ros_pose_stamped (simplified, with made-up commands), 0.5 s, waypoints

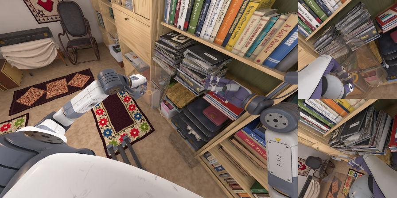R 523 -68 1161, 10 99 -9, 94 -12 -31, 96, tips 15 -12 123, 21 106 124, 4 106 125, -13 107 122, -28 104 102. L 482 208 1036, 24 -8 -97, -93 27 -25, 0, tips 15 -38 124, 20 -51 126, 6 -49 125, -12 -46 121, -28 -49 109. Head 22 50. Camera 122 29 1457, 59 24 -77, 38 -93 0
right_pose: {position: {x: 0.5234, y: -0.0677, z: 1.1605}, orientation: {x: -0.619, y: -0.402, z: -0.421, w: 0.526}}
right_gripper: {position: 0.0960}
right_thumb: {thumb_x: 0.0149, thumb_y: -0.0120, thumb_z: 0.1231}
right_index: {index_x: 0.0211, index_y: 0.1056, index_z: 0.1242}
right_middle: {middle_x: 0.0039, middle_y: 0.1063, middle_z: 0.1253}
right_ring: {ring_x: -0.0126, ring_y: 0.1067, ring_z: 0.1216}
right_little: {little_x: -0.0282, little_y: 0.1043, little_z: 0.1022}
left_pose: {position: {x: 0.4822, y: 0.2079, z: 1.0358}, orientation: {x: -0.594, y: 0.794, z: -0.103, w: 0.074}}
left_gripper: {position: 0.0000}
left_thumb: {thumb_x: 0.0153, thumb_y: -0.0380, thumb_z: 0.1239}
left_index: {index_x: 0.0196, index_y: -0.0511, index_z: 0.1257}
left_middle: {middle_x: 0.0056, middle_y: -0.0486, middle_z: 0.1249}
left_ring: {ring_x: -0.0121, ring_y: -0.0461, ring_z: 0.1214}
left_little: {little_x: -0.0280, little_y: -0.0488, little_z: 0.1093}
head: {pan: 0.387, tilt: 0.874}

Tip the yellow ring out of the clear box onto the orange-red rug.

right_pose: {position: {x: 0.5185, y: 0.0957, z: 1.1608}, orientation: {x: -0.550, y: -0.493, z: -0.335, w: 0.585}}
left_pose: {position: {x: 0.3949, y: 0.3455, z: 1.0366}, orientation: {x: -0.710, y: 0.692, z: -0.091, w: 0.091}}
left_thumb: {thumb_x: 0.0175, thumb_y: -0.0689, thumb_z: 0.1089}
left_index: {index_x: 0.0195, index_y: -0.0317, index_z: 0.1167}
left_middle: {middle_x: 0.0044, middle_y: -0.0404, middle_z: 0.1205}
left_ring: {ring_x: -0.0115, ring_y: -0.0435, ring_z: 0.1201}
left_little: {little_x: -0.0279, little_y: -0.0487, little_z: 0.1093}
